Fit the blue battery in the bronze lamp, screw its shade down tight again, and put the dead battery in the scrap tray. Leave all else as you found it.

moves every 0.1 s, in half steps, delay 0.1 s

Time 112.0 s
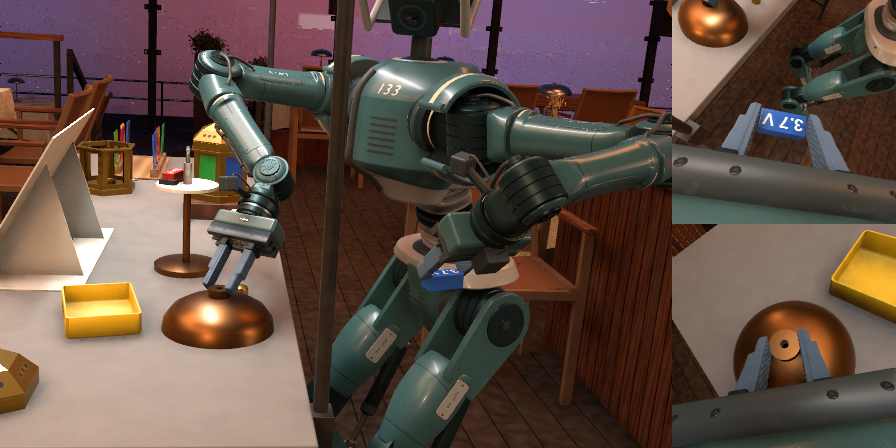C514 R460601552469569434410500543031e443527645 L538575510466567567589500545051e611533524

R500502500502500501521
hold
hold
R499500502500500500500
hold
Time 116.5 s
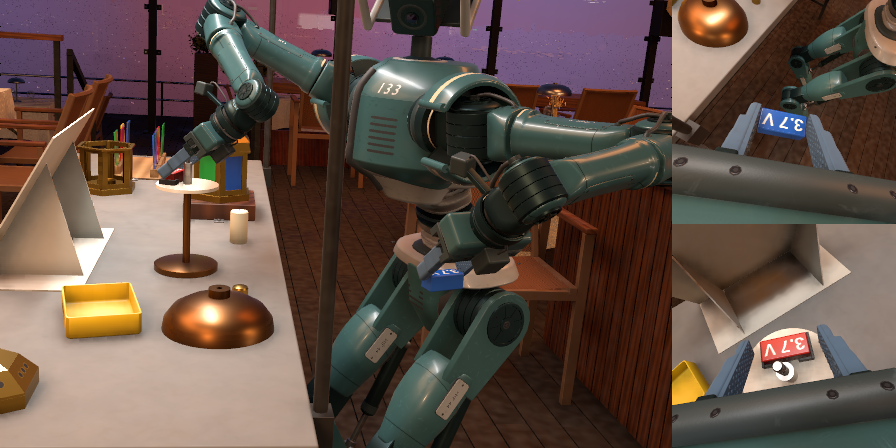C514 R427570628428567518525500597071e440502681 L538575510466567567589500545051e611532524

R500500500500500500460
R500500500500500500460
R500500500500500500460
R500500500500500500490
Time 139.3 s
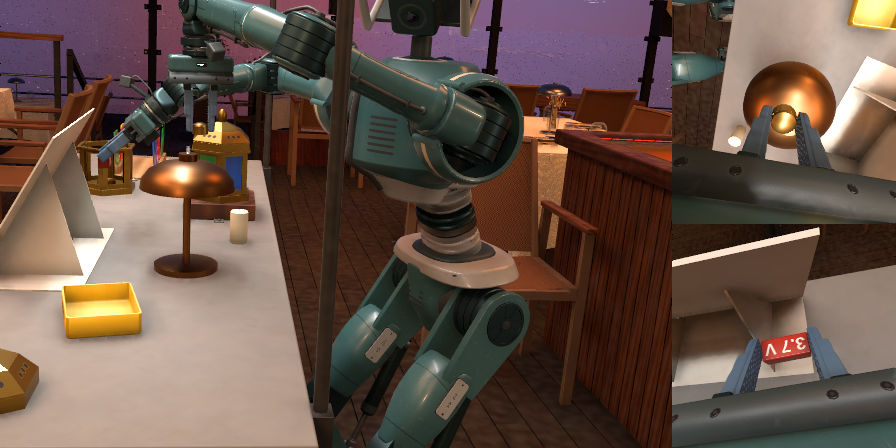C514 R380574679427567485480500598051e465531746 L437548619501600500404500471027e487507565

L469502535500482500500
L485500517502492501500
hold
L500500500
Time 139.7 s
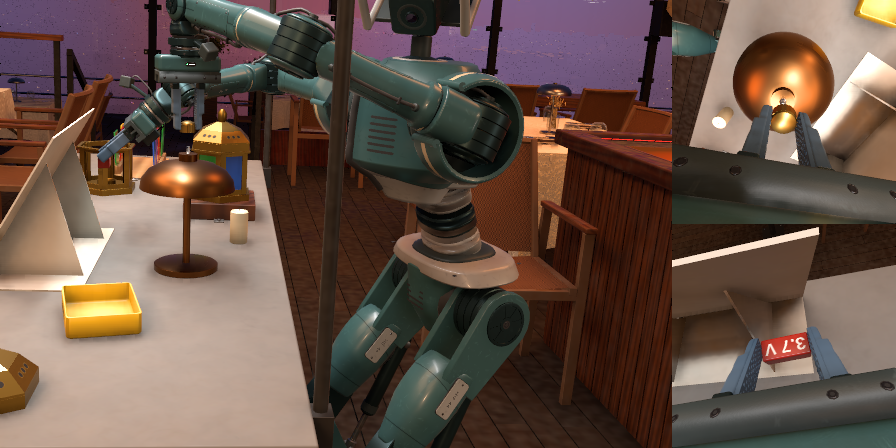C514 R380574678427567485480500598051e465531746 L433548624500600500407500462027e485508572

L500500500500500500500
L500504500
L502516501
L503530499
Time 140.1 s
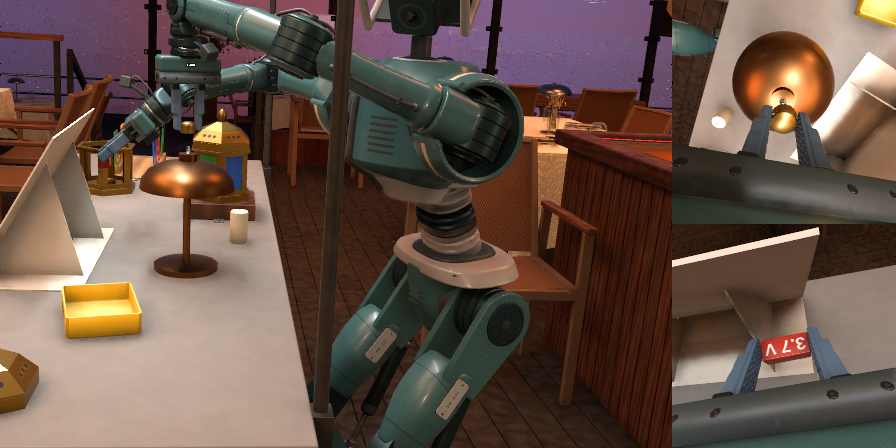C514 R380574679427567485480500598051e465531747 L433550624500600500407500462027e485508572

L503532499
L502526501
L502520501
L500518500
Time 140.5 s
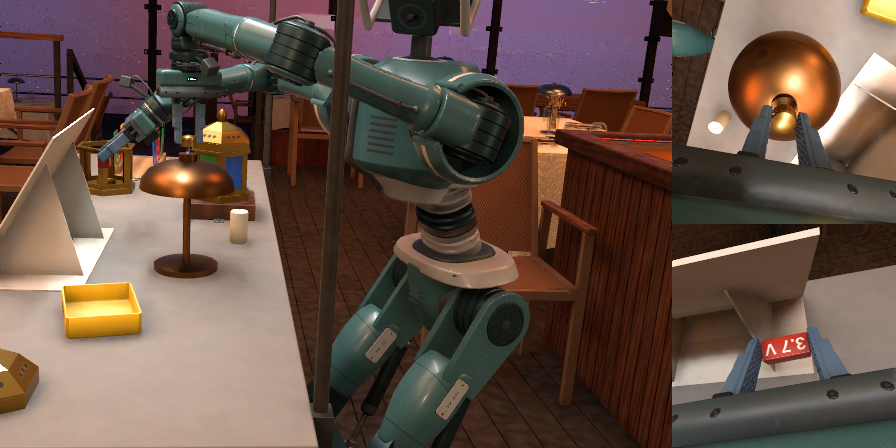C514 R380574679427567485480500598051e465531747 L433556624500600500407500462027e484511570

L500512500
hold
hold
hold
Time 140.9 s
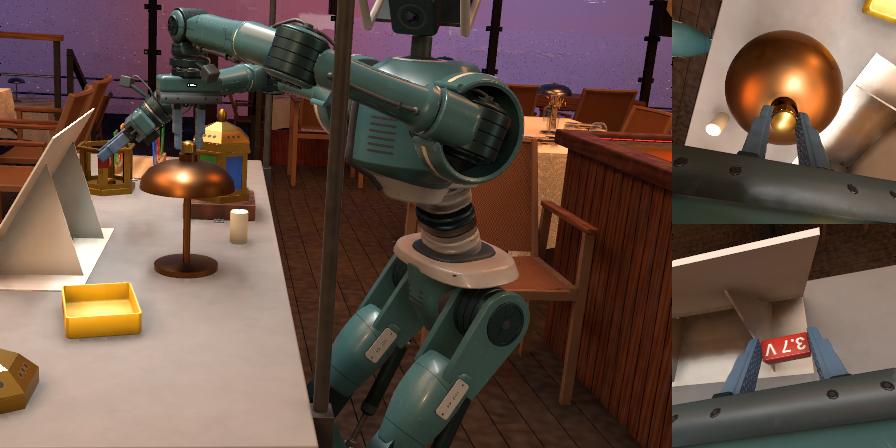C514 R380574678427567485480500598051e465531746 L433557624500600500407500462027e484511570

L500502500
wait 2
L499504502500544500500
L499506502500590500500
L499506502501608498500
L499506502501610498500
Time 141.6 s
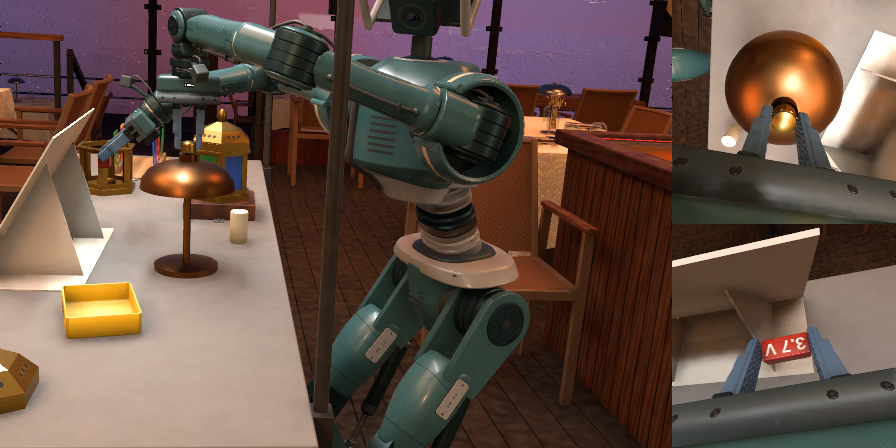C514 R380574678427567485480500598051e465531746 L433558624500600500400500503027e484513570

L502506501503610499500
L502506501503610499500
L502506501501610498500
L502506501500610500500
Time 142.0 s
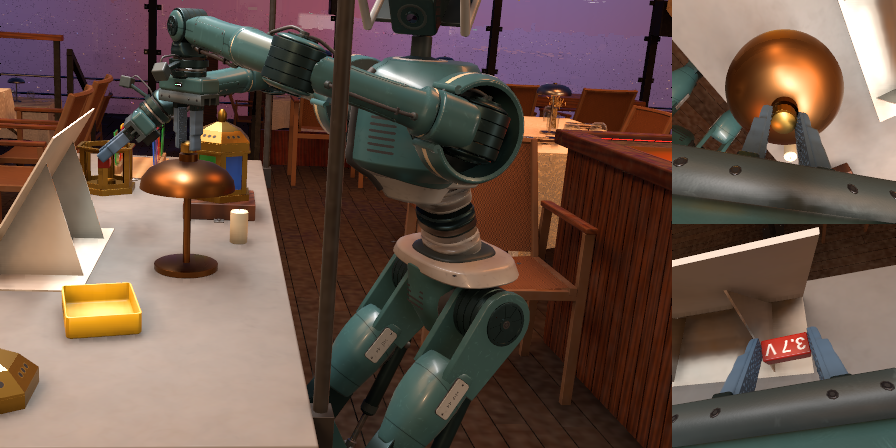C514 R380574679427567485480500598051e465531747 L433558624500600500434500575027e483515570

L502504501502610501500
L502504501501610498500
L502504501501610498500
L501504498503610499500
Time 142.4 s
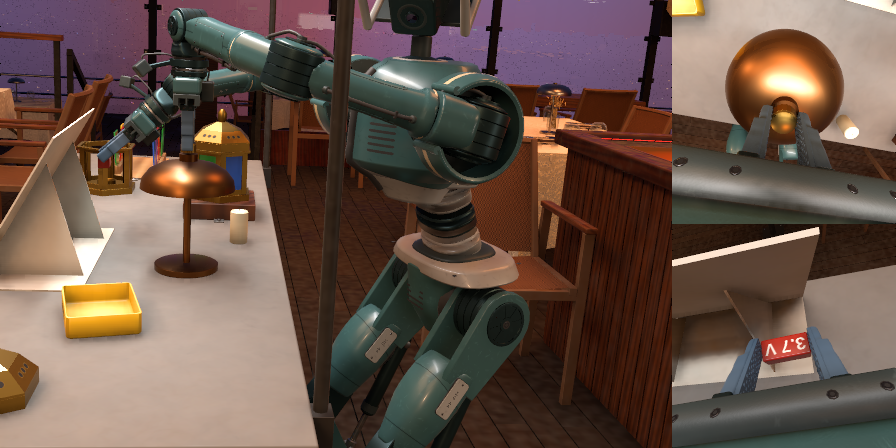C514 R380574679427567485480500598051e465531747 L433558624500600499509501600027e482517570

L501504498503612499500
L501504498502610501500
L501504498500608500500
L501504498501610498500
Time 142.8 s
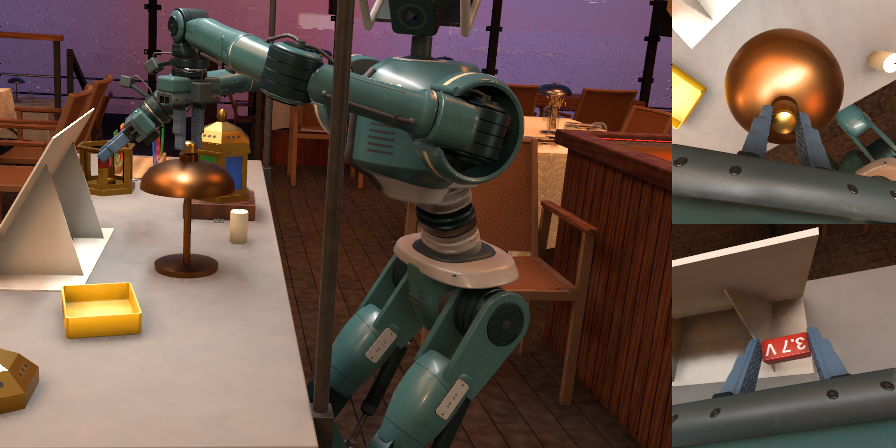C514 R380574679427567485480500598051e465531747 L433558624499600500579501561027e482518570

L499504497501610498500
L499504497501610498500
L499504497501608498500e504492498
L499504497500608500500
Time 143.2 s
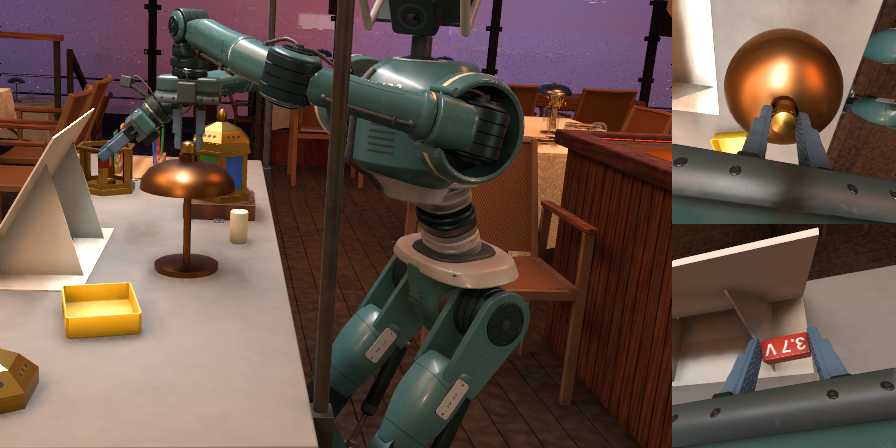C514 R380574679427567485480500598051e465531746 L433558624500600500599500484027e482518570

L498504496500610500500
L498504496500610500500
L497504498500608500500
L498504499500608500500
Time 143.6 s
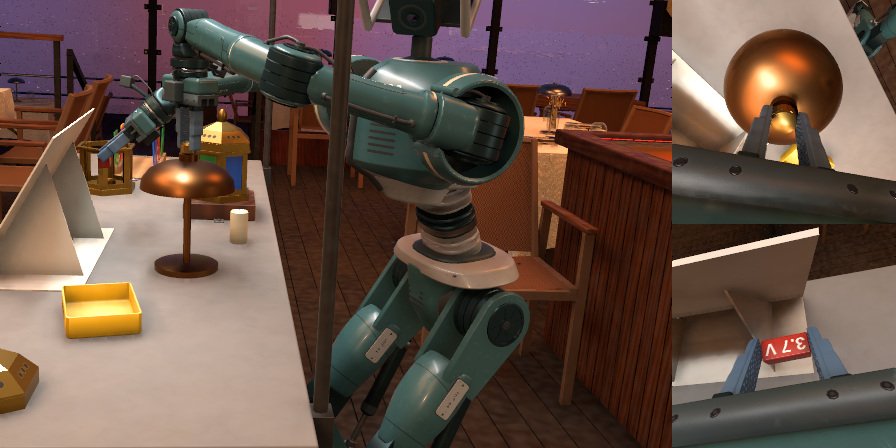C514 R380574679427567485480500598051e465532746 L434558624500600500556500417027e482519570

L498504499502610501500
L498502499502610501500
L497500498503610499500
L497498501503602499500
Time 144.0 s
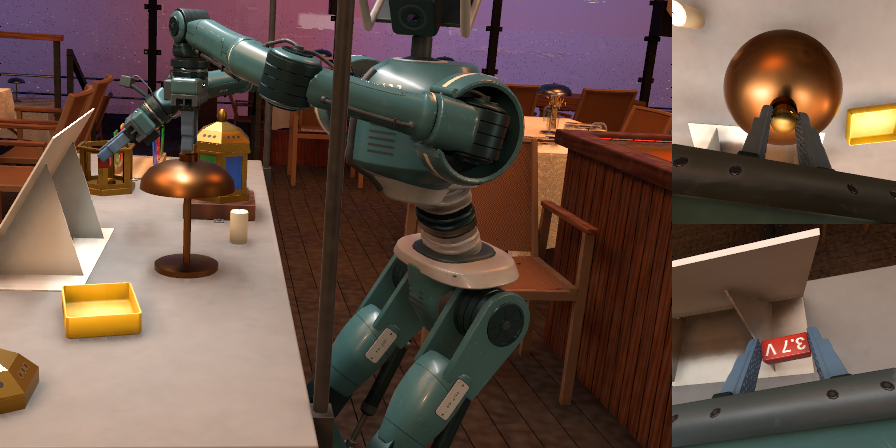C514 R380574678427567485480500598051e465532746 L434558624500600500489500401027e482520570

L499498502502564501500
hold
hold
hold
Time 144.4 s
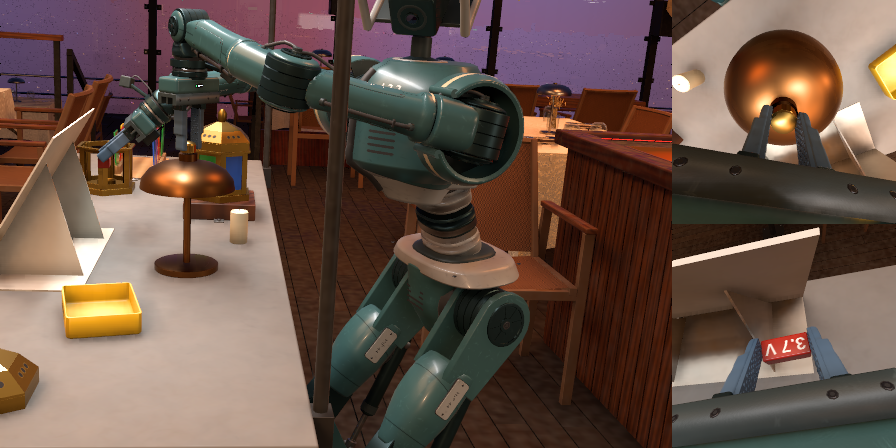C514 R380574678427567485480500598051e465532747 L433558624500600500443500418027e482521570

L500498500500500500510
L500498500500500500508
hold
hold
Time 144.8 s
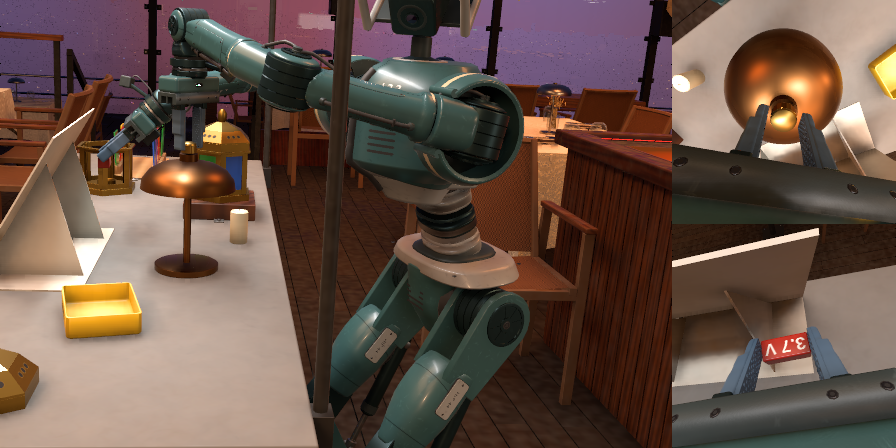C514 R380574679427567485480500598051e465532747 L433558624500600500443500418035e482520570

L500502500500476500513
L500500500500432500500e504482498
L500500500500402500500
L498498499500394500500e506480499
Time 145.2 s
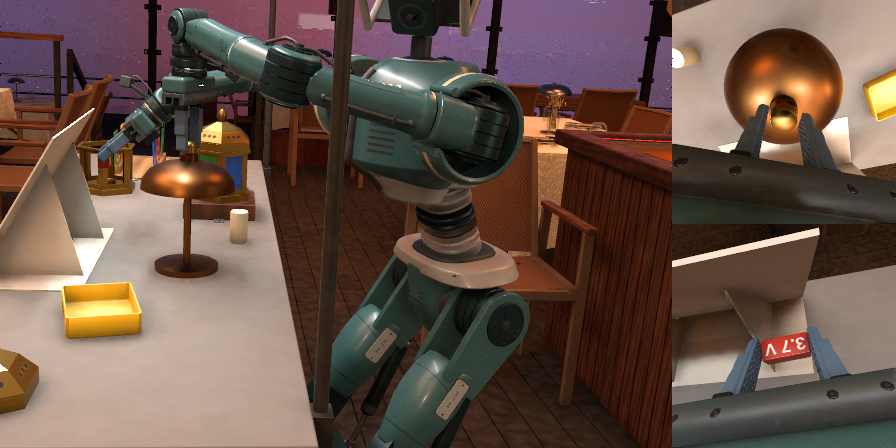C514 R380574679427567485480500598051e465531746 L433558624500600500483500401035e482518569

L500500500500392500500
L500500500498392499500
L501500498498390499500
L500500500500390500500
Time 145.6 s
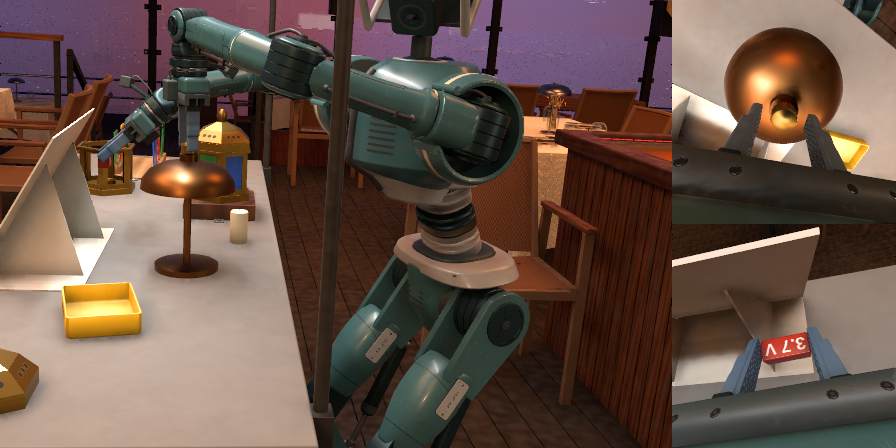C514 R380574679427567485480500598051e465531746 L433558624500600500560500420048e483515570

L500500500500392500500
L500502500500392500500
L500500500497392501500
L500500500498392499500
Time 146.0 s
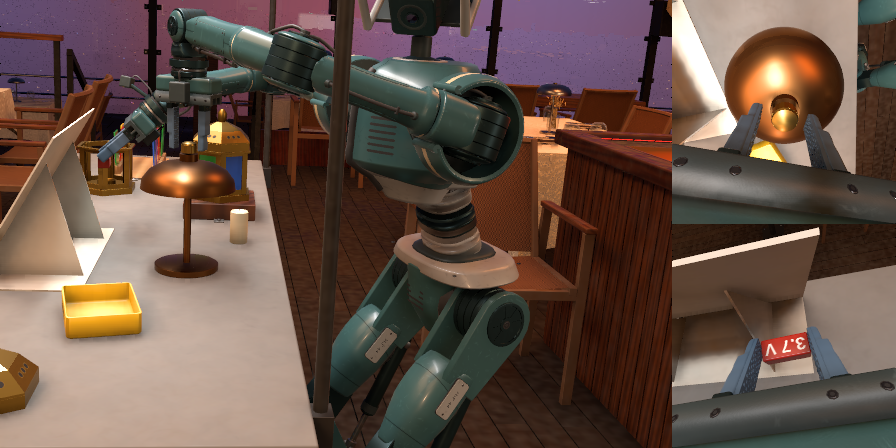C514 R380574678427567485480500598051e465531747 L433558624500600500599500489048e484513570

L500500500500392500500
L500500500499390502500
L500500500497392501500
L502500501498392499500
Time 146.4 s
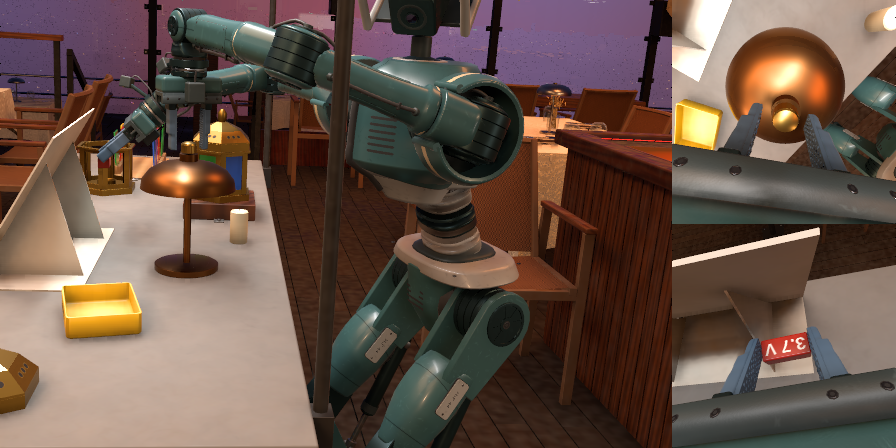C514 R380574678427567485480500598051e465531746 L433558624500600499576500565048e484511570

L500500500500392500500
L501500498499390502500
L501500498500390500500
L500500500498392499500
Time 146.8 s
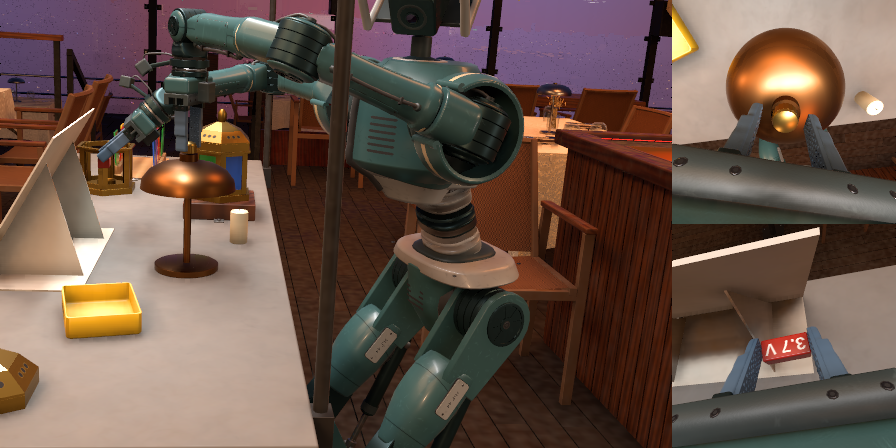C514 R380574678427567485480500598051e465531747 L433558624500600500515500599048e485509570

L500500500498392499500
L500500500497392501500
L500500500499390502500
L500500500500390500500
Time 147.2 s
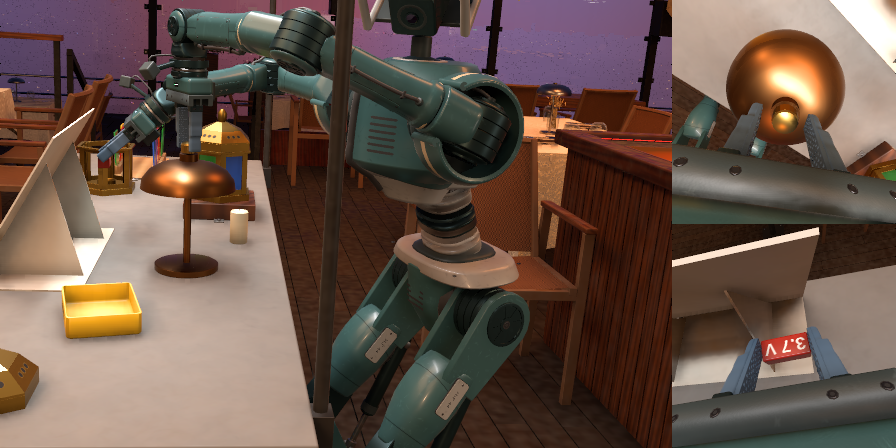C514 R380574678427567485480500598051e465531747 L433558624500600500430500572048e486505572

L501500498498392499500
L500500500498392499500
L500500500497392501500
L500502500497390501500
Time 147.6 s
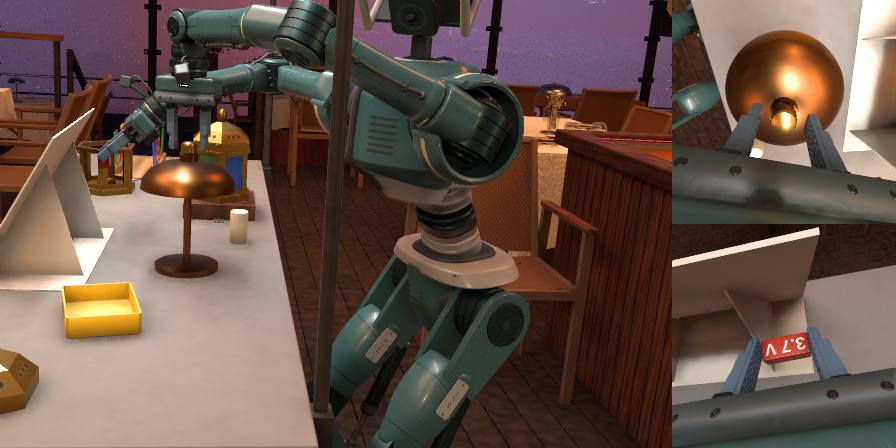C514 R380574679427567485480500598051e465531747 L433558624500600500400500498048e488502573

L500500500500416500500e510480511
L500500500500460500500
L500500500500490500500
hold
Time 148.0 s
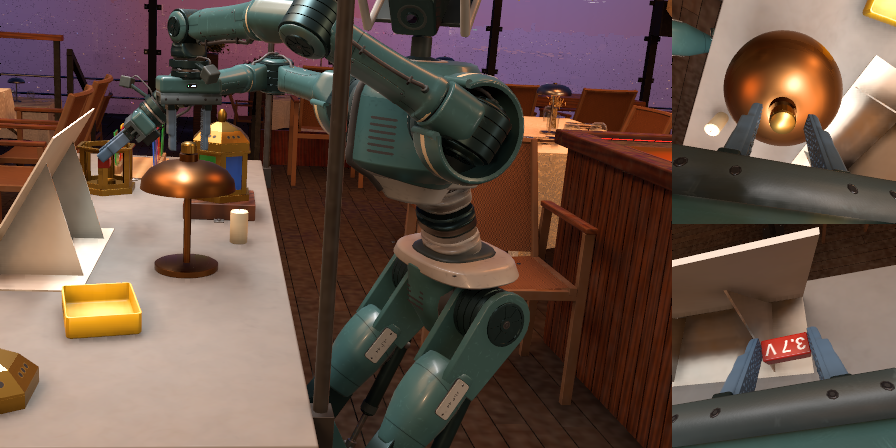C514 R380574679427567485480500598051e465532747 L433558624500600500408500461048e489499575

L500500500500500500460
L500500500500500500460
L500500500500500500460
L500500500500500500465
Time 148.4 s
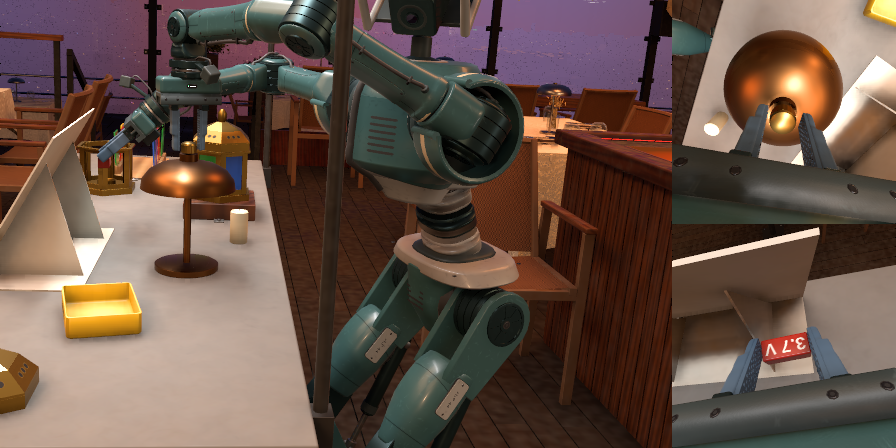C514 R380574679427567485480500598051e465532747 L433558624500600500408500461028e489499575

hold
hold
L498500499500526500500
L498502499500568500500
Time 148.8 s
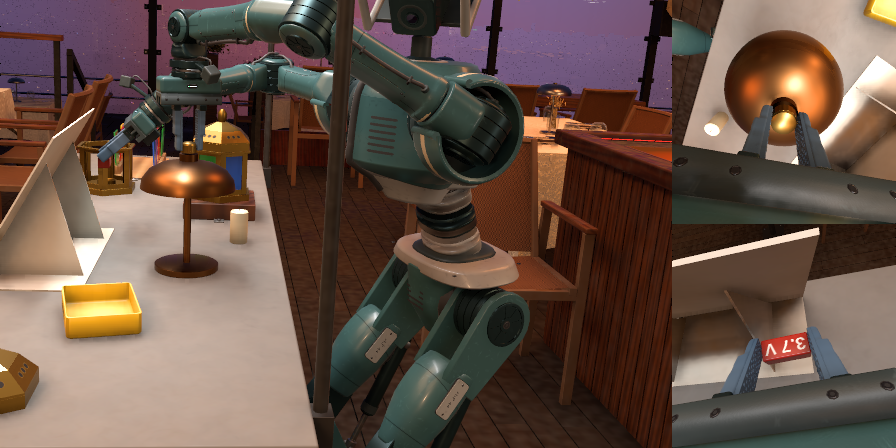C514 R380574679427567485480500598051e465532747 L433558624500600500405500468027e489500575

L500504500503598499500
L500504500503608499500
L500506500501610498500
L500506500500608500500
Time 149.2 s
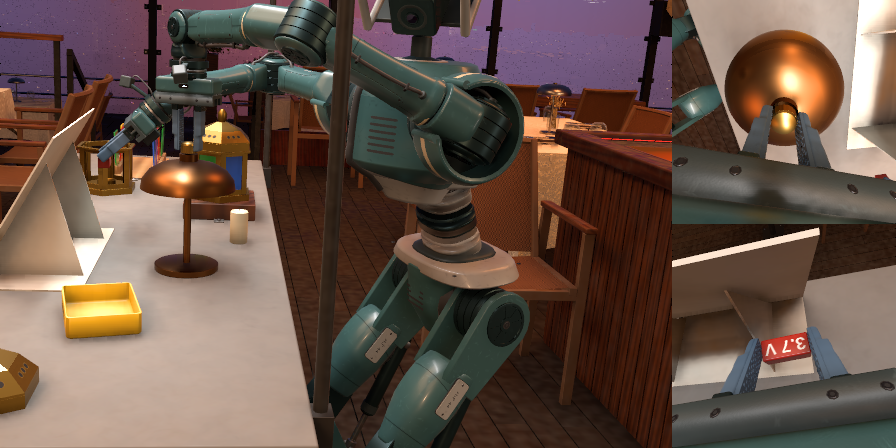C514 R380574679427567485480500598051e465532747 L433558624500600500410500543027e487503573

L500506500503608499500
L500506500501610498500
L500506500501610498500
L503504499503608499500
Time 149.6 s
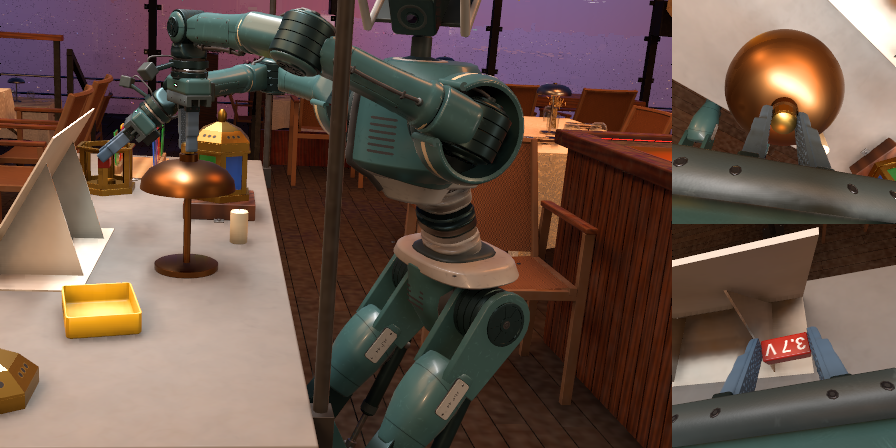C514 R380574679427567485480500598051e465532747 L433558624500600500469500595027e486507571

L503504499503608499500
L501504498502610501500
L500504500500610500500
L500504500501608498500
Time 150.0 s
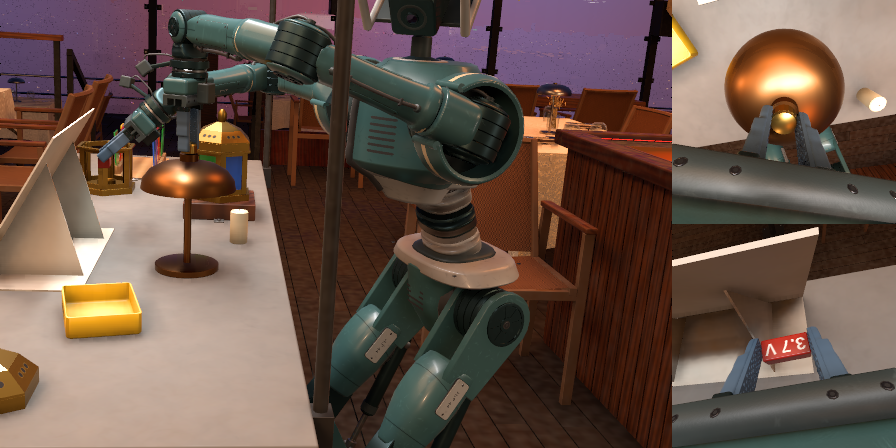C514 R380574679427567485480500598051e465532747 L433558624499600500549500587027e484510570

L500504500501608498500
L501504498503610499500
L501504498503608499500
L498504499501608498500
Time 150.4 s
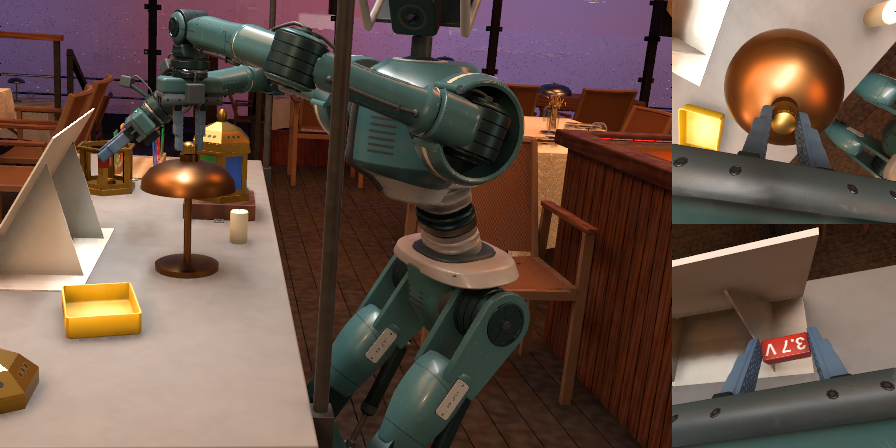C514 R380574679427567485480500598051e465532747 L433558624499600500597500525027e484513569

L498504499500610500500
L500504500500610500500
L498504499500608500500
L498504499501608498500
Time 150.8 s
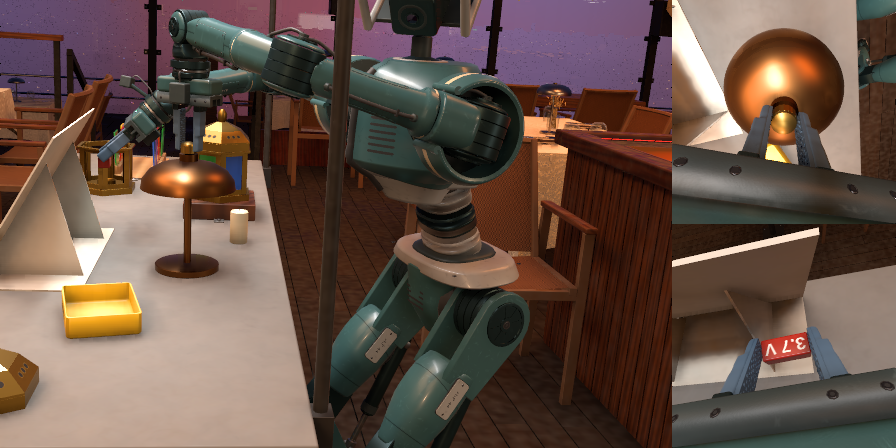C514 R380574679427567485480500598051e465532746 L433558624500600500584500446027e483516569

L498504499501608498500
L499504502502608501500
L499504502502610501500
L497502501502610501500
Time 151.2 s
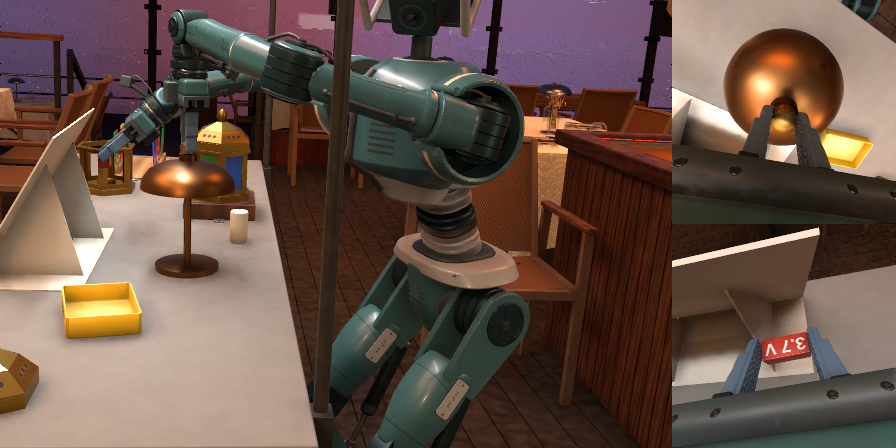C514 R380574678427567485480500598051e465532746 L434558624500600500529500404027e482517569

L497500501503608499500
L499498502502608501500
L501498503502586501500
L499498502500542500500
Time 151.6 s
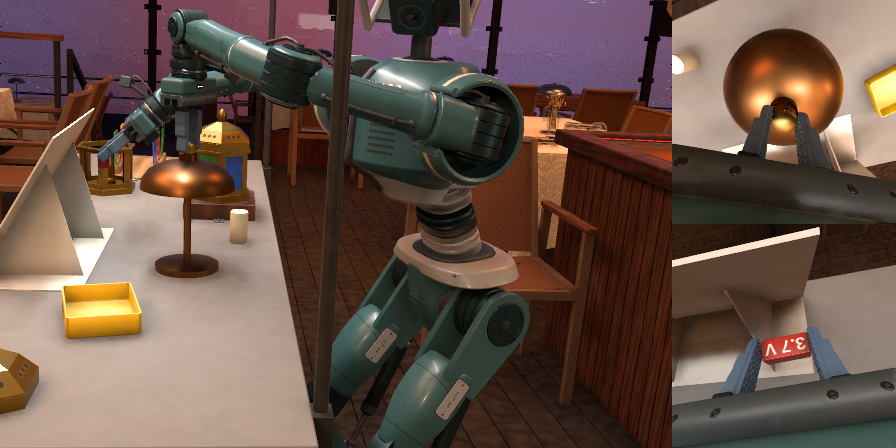C514 R380574678427567485480500598051e465532747 L433558624500600500447500415027e482519569

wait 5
L500496500
hold
hold
L500496500500500500510
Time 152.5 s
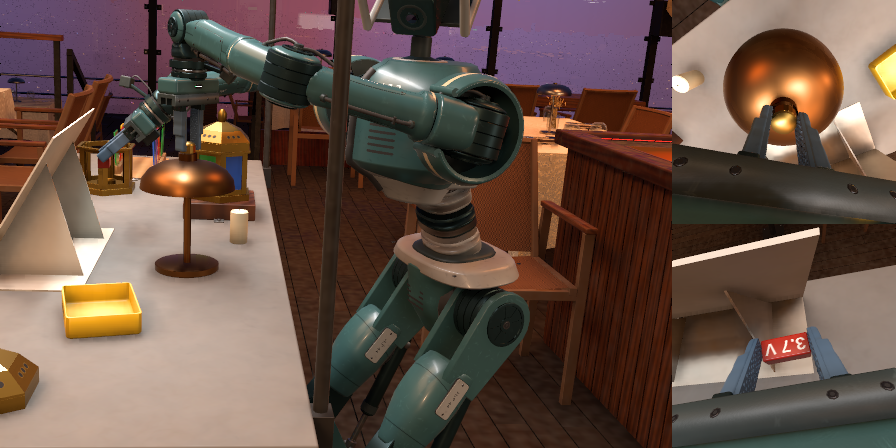C514 R380574678427567485480500598051e465532747 L433558624500600500443500418027e482519570

L500496500500500500508
hold
hold
L500502500500476500513
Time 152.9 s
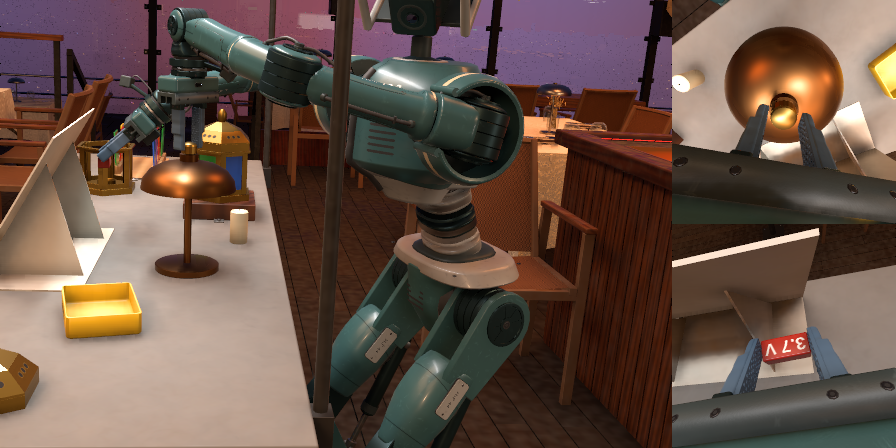C514 R380574679427567485480500598051e465532747 L433558624500600500443500418035e482519570

L502500501500432500500
L501500498500402500500e502488497
L501500498500392500500
L500500500500390500500
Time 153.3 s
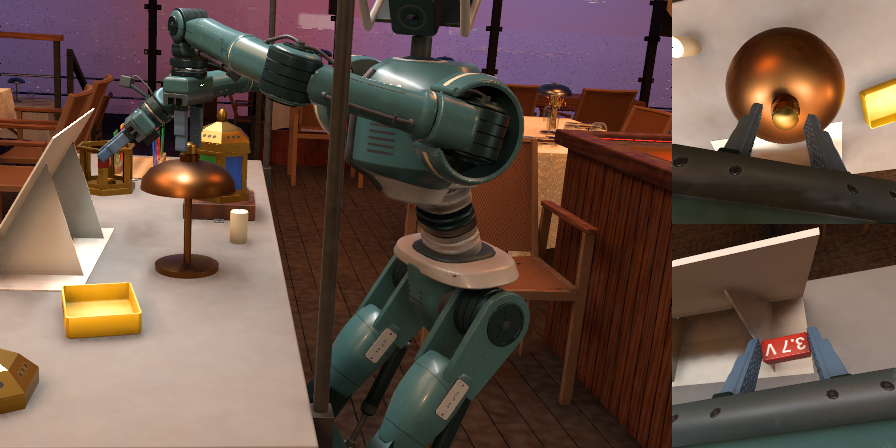C514 R380574679427567485480500598051e465531747 L433558624500600500493500400048e482517569

L500500500498392499500
L500500500498392499500
L500500500500392500500
L500500500499392502500
